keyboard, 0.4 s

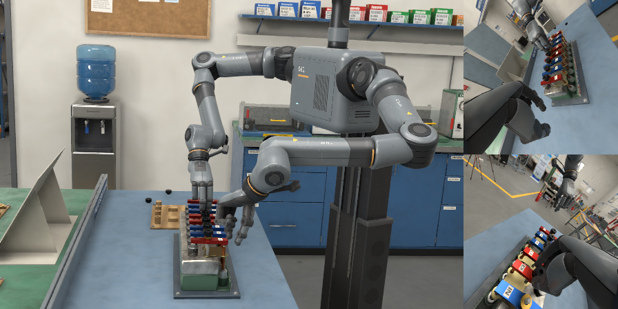R -53 540 1595, 3 100 -1, 12 -1 -99, 17, tips 16 29 124, 25 62 124, 6 63 124, -14 43 56. L 29 503 1264, -13 98 -11, 66 0 -75, 13, tips 16 -26 123, 25 -67 125, 6 -43 74, -13 -40 67. Base. Camera 719, 1 23 97, 100 -5 0

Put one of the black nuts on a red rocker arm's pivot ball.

R> f1 s1 e32 x15 thumb 0 1 -1
